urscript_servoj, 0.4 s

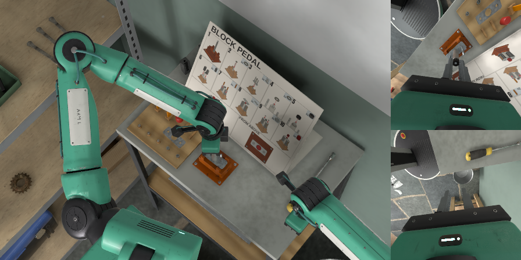R joints 122 41 -110 127 -69 78 -11, 425 -145 203, -1 1 -100, 100 0 -1, 29. L joints -57 137 57 126 104 -69 -159, 455 185 145, 0 0 -100, 79 61 0, 15. Torso joints 605. Base. Camera -24 -319 1857, 26 31 -91, 65 -75 -7
servoj([2.1256, 0.7219, -1.9186, 2.2195, -1.2072, 1.3532, -0.1881]) # right
rq_move(188) # right
servoj([-1.0000, 2.3824, 0.9954, 2.1971, 1.8148, -1.2127, -2.7836]) # left
rq_move(219) # left
set_torso([0.605])
set_base([0.000, 0.000, 0.0000])

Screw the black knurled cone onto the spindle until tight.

servoj([-1.0022, 2.3826, 0.9935, 2.1976, 1.8117, -1.2111, -2.7830]) # left
rq_move(184) # left
set_base([0.000, 0.000, -0.0001])
